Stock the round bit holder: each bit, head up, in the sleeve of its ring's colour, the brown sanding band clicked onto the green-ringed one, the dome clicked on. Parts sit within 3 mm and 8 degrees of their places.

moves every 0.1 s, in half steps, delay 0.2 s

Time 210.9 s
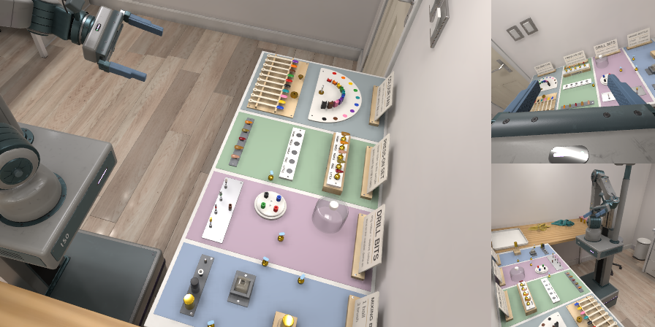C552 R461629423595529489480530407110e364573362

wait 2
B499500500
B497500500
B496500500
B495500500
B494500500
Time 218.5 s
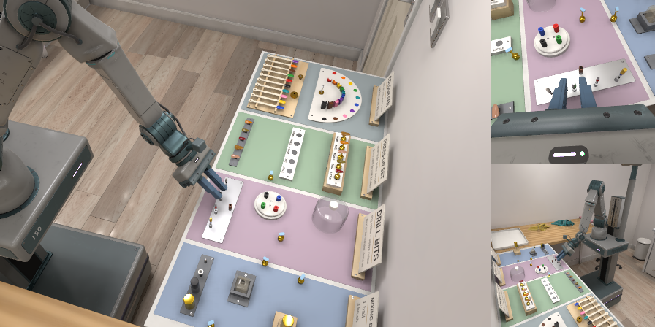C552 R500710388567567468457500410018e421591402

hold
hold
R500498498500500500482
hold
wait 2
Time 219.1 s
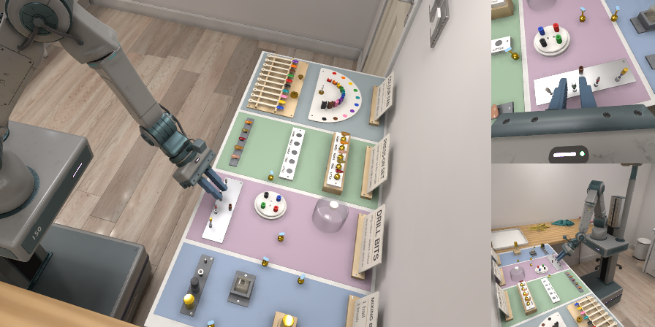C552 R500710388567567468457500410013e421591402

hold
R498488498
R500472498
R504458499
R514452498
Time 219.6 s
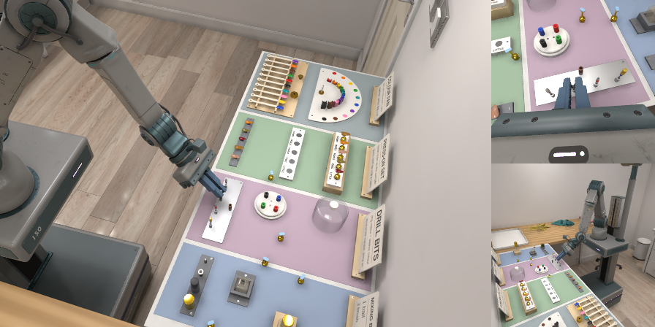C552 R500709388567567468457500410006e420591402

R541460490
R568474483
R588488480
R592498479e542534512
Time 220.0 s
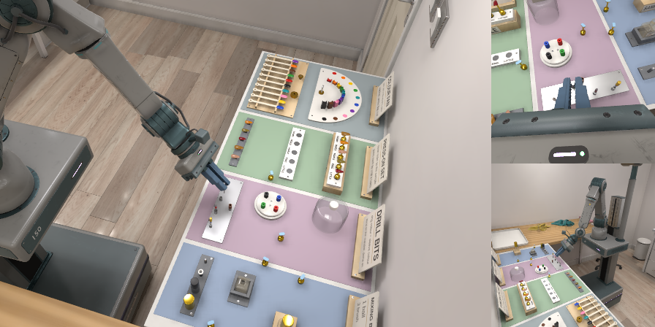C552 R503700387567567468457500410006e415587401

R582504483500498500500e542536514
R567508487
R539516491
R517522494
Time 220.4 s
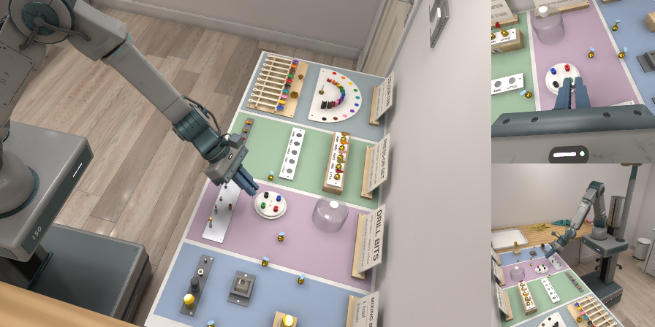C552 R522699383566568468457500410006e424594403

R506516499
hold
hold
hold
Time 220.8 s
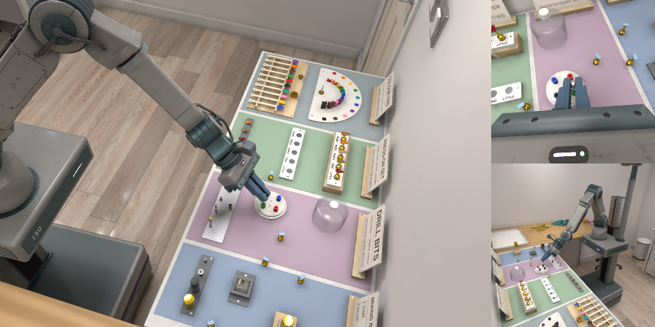C552 R527703381567567468457500410006e429598404

R498502500
R498504500
R498508500
R500510500
R500510500
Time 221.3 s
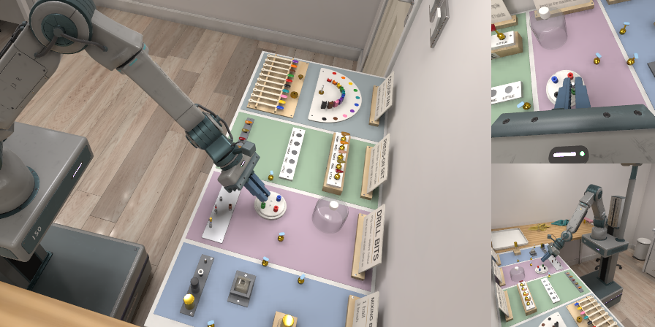C552 R527703381567567468457500410006e429598403

R500510500
R500512500
R500512500
R500510500
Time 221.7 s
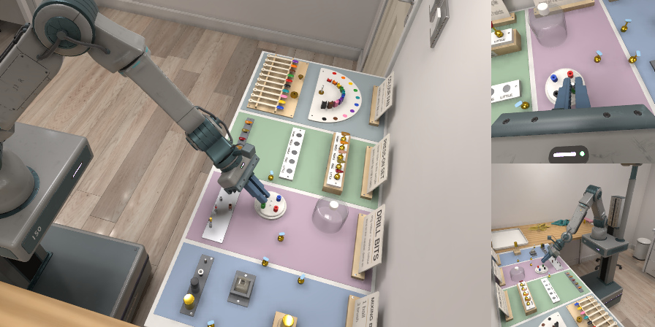C552 R527705381567567468457500410006e430599403

hold
hold
hold
R500500500500500500512
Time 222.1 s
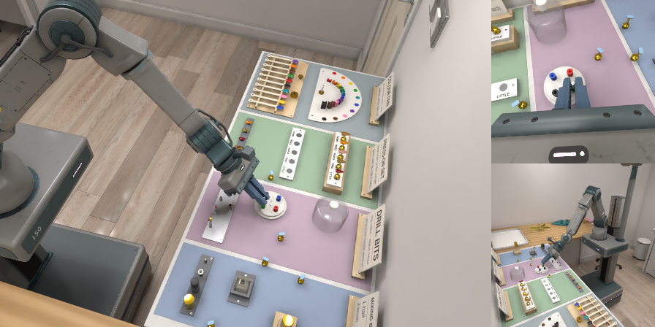C552 R527707381567567468457500410006e431600403

hold
hold
hold
R494492501
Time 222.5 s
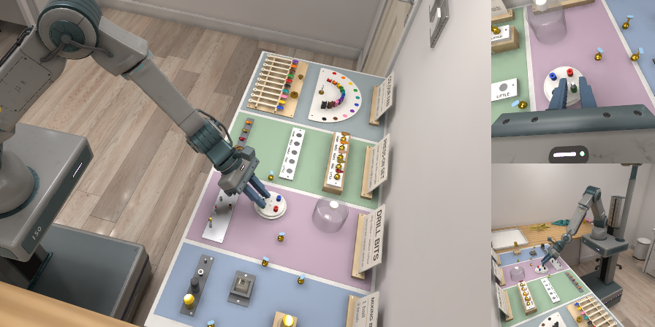C552 R527707382567567468457500410018e431600403

R485478506
R463466507
R439464500
R420472489
R406484478
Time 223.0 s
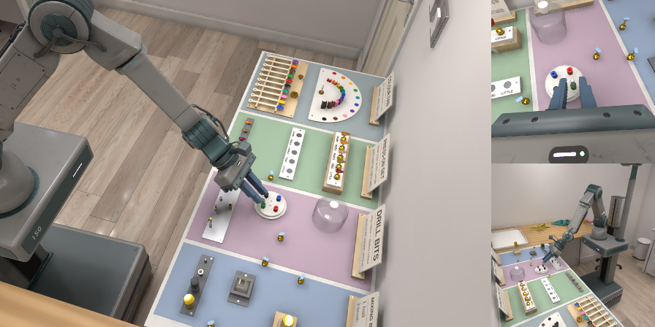C552 R524703383567567468457500410018e427596403

R408498478
R421512481
R444528487500502500500
R467540494
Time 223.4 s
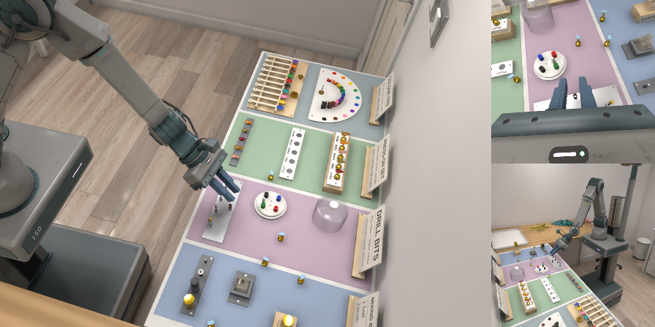C552 R505699379567567468457500410018e416587397

R486544498500500500500
R496536501
R500522500
R500508500
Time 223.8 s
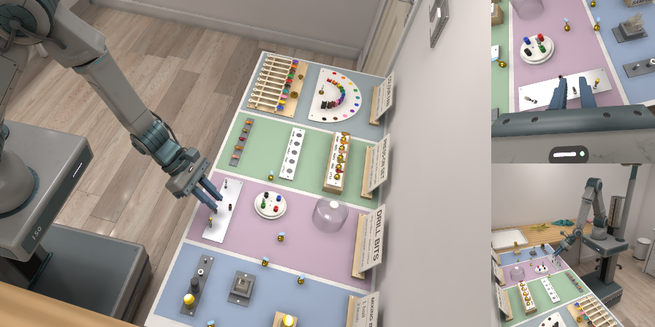C552 R497707378567567468457500410018e419588394

hold
hold
hold
R500500498500500500482
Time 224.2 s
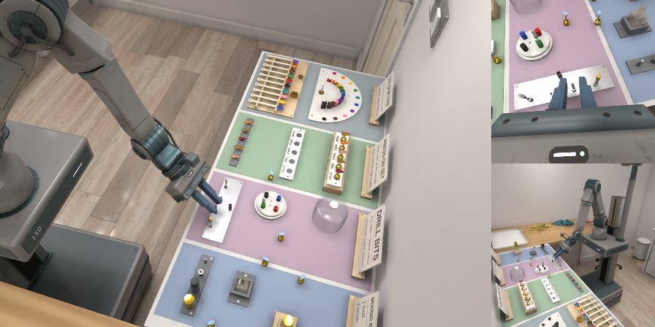C552 R497710378567567468457500410018e421590394

hold
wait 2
R500498500
R500486500
R500470500
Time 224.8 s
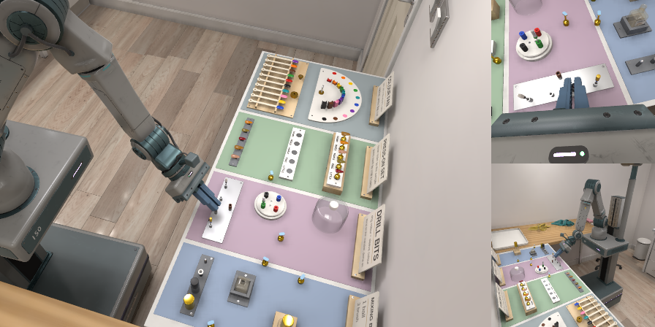C552 R497710377567567468457500410004e421590394

R500452500
R504442499
R528438500
R557442502e481492521
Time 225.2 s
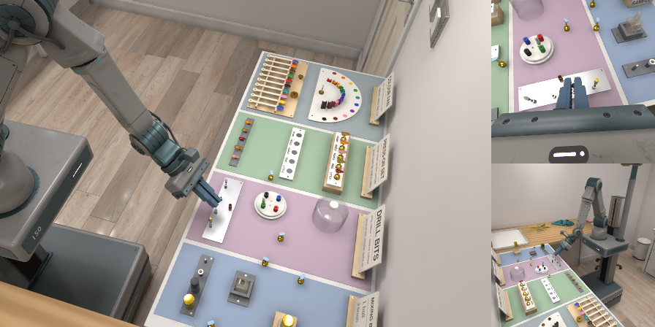C552 R497704377567567468457500410004e416586394

R583466503
R598488505
R603500504
R602500504500500500500
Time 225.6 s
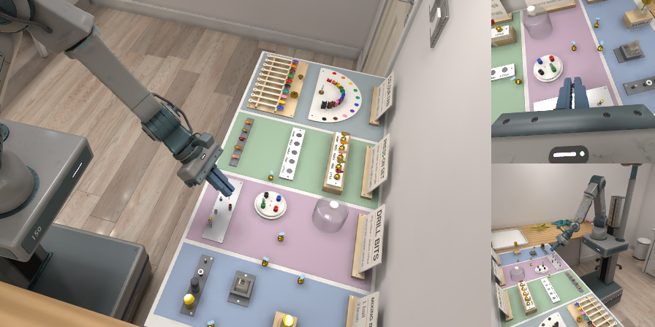C552 R507693378567567468457500410004e413585397

R592502506
R579508503
R551522501
R524536499
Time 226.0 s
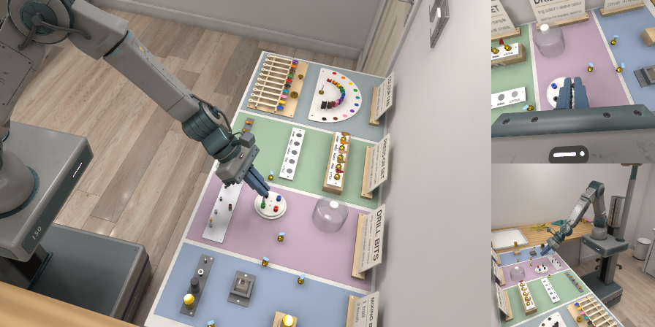C552 R526693379567567468457500410004e424594403

R506542501500500500500
R500536500
R498520500
R498508500
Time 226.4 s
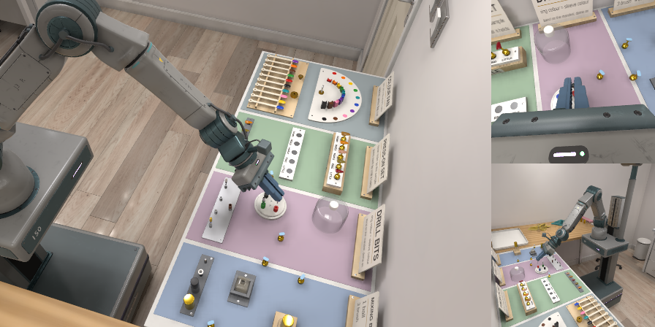C552 R536700379567567468457500410004e431601404

hold
hold
hold
R500502500
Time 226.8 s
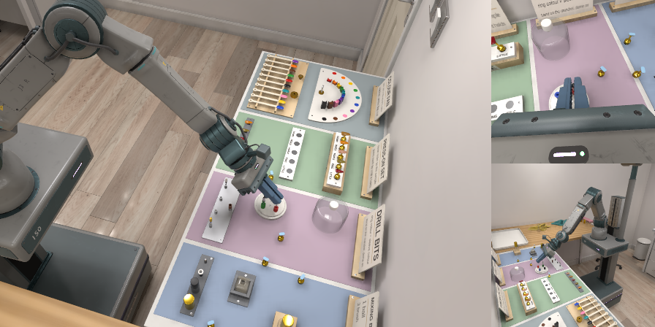C552 R535703379567568468457500410004e432602405

R502504500
R502508500
R500510500
R500512500e505508509
R500514500
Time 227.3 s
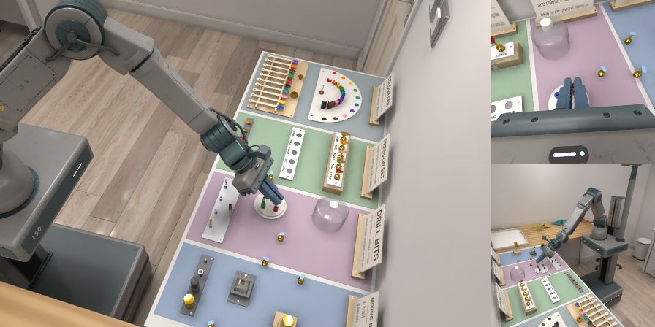C552 R536703379567568468457500410004e433603406

R500514500
R500510500
hold
hold
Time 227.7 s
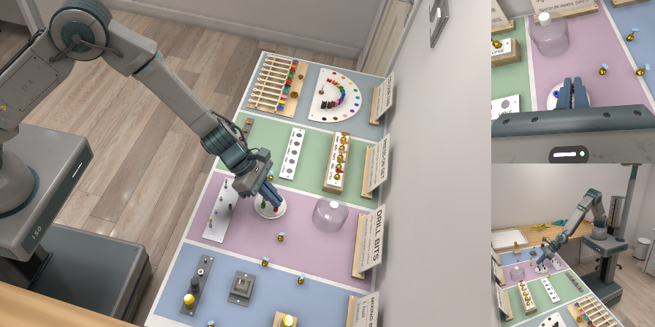C552 R536706379566568468457500410004e434605407

R500500498
hold
hold
R500500500500500500514
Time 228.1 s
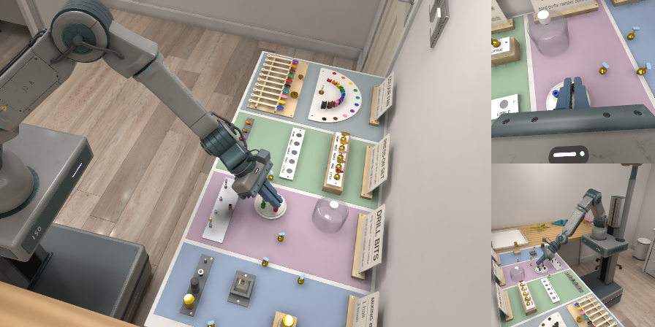C552 R536707379567568468457500410004e434605406

hold
hold
hold
R498498500
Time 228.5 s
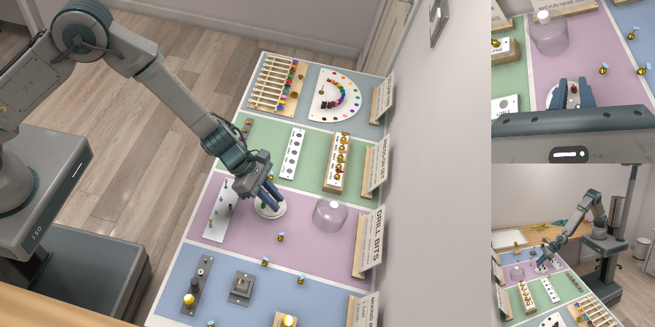C552 R536707379566568468457500410018e434605406

R488484504
R475470507
R449464499
R425472486
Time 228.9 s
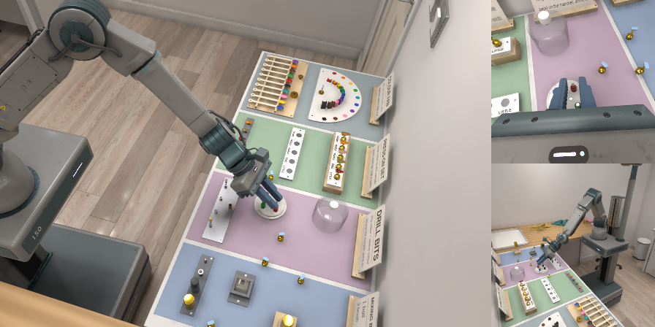C552 R534705380567568468457500410018e433604406

R411482472
R404492465
R402498461500500500500
R404500463
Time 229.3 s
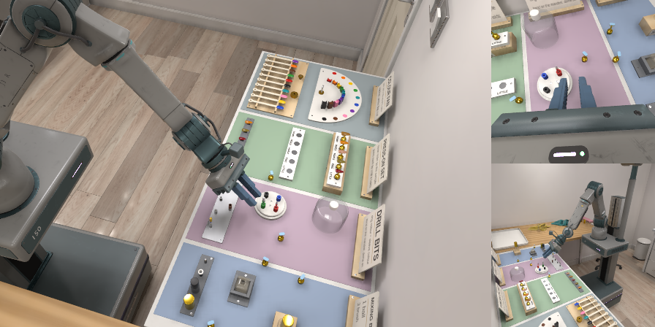C552 R518700376567567468457500410018e424593401

R415508467
R430520473500500500500
R453534484
R475544493
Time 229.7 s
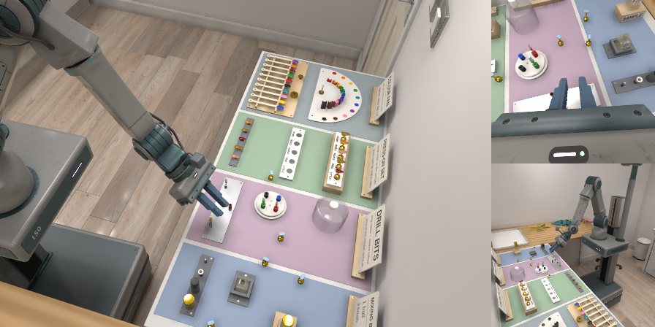C552 R499700369567567468457500410018e415585391

R492542499
R498532500
R500516500
hold
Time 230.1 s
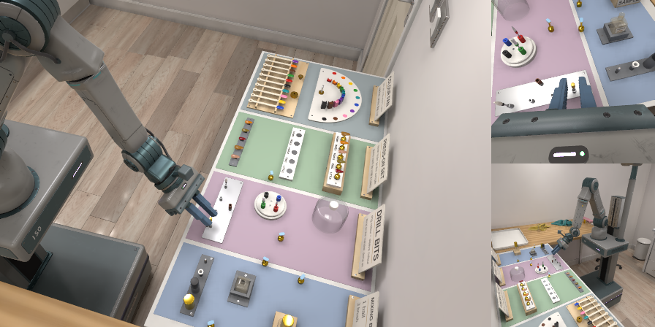C552 R494708367567567468457500410018e419587387

hold
hold
R500500500500500500482
hold
hold
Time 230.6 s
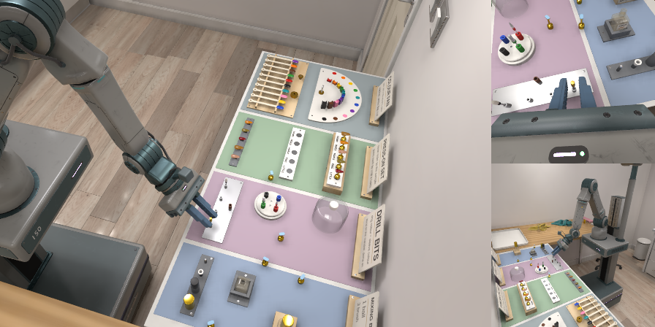C552 R494710367567567468457500410018e421589387

hold
R500490500
R500476500
R500454500
R500436500
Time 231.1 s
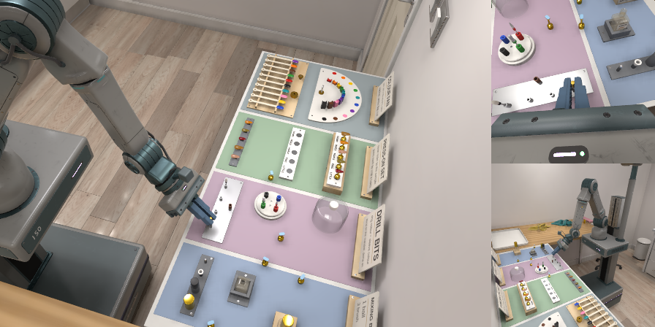C552 R494709367567567468457500410005e421588387

R521432509e451472523
R556444525498500498500
R586466539
R599486545497502496500
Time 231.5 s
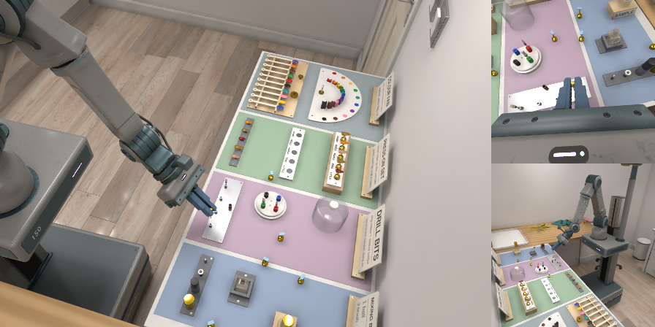C552 R495697368567567468457500410005e411582389

R603496548
R605500548499500496500
R603500547
R597500543499500496500
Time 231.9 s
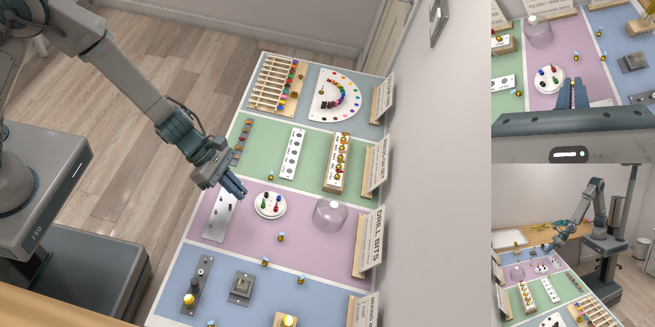C552 R515693377568565467456500410005e417588399

R576512536
R545532520
R521542505
R506542501
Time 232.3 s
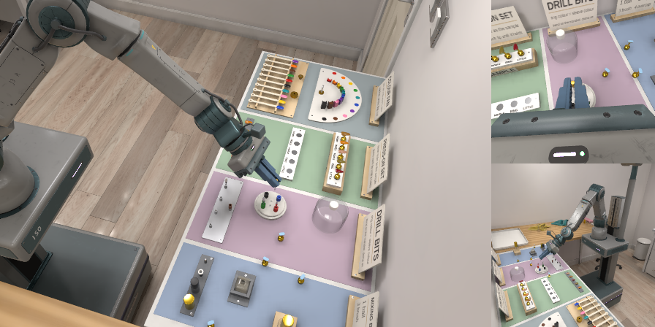C552 R535694387569564467457500410005e428598407

R500532500
hold
hold
hold
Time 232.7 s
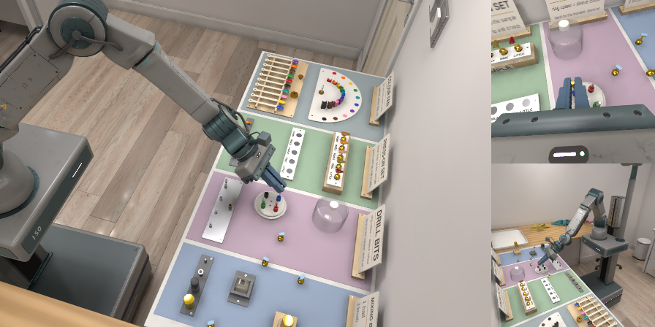C552 R538702387569564467457500410005e433604409

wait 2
R500502500
R500506500
R500508500
R500508500
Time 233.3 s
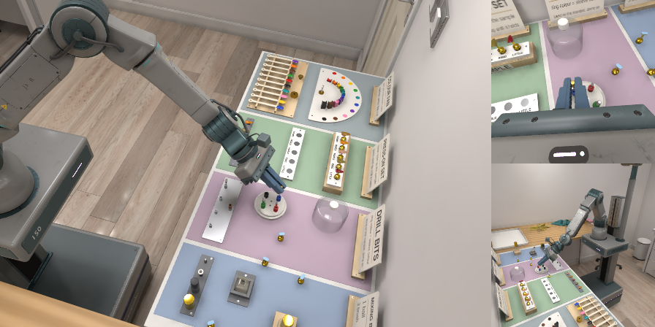C552 R538703387569564467457500410005e433604409

R500510500
R500510500
R500510498
R500508498
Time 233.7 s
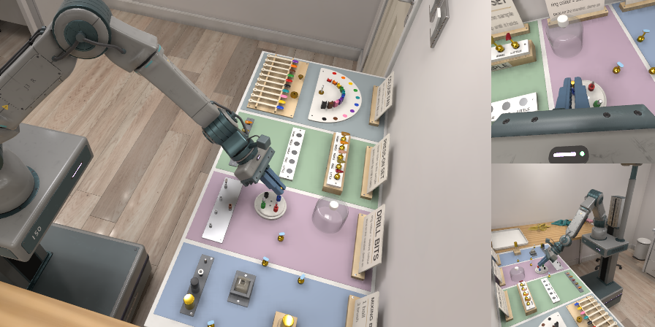C552 R538705387569564467457500410005e434606410

R500508500
R500508500
R500506500
Re499504508
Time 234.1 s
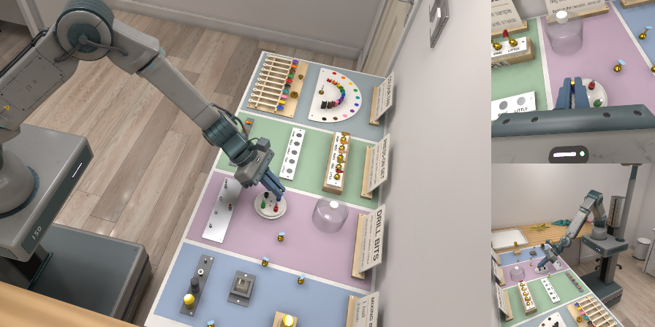C552 R538706387569564467457500410005e435607410

hold
hold
R500500500500500500513
hold
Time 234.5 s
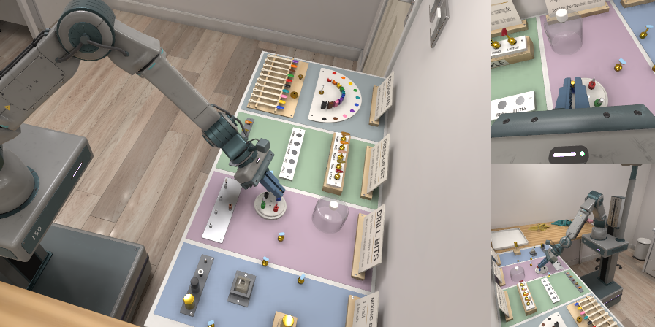C552 R538707387569564467457500410005e435607411

hold
hold
R498498500
R489484506
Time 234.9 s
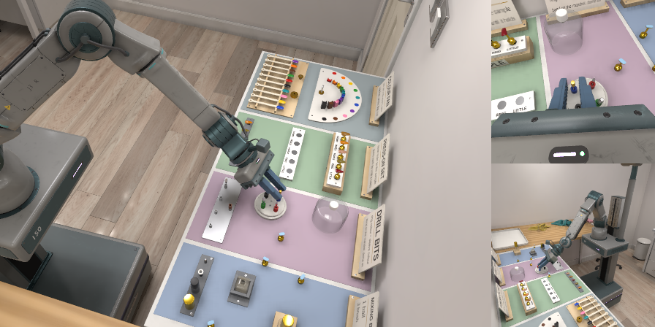C552 R538707387569564467457500410018e435607411

R473468512
R444464520
R418470523500500502500
R403480527501500504500
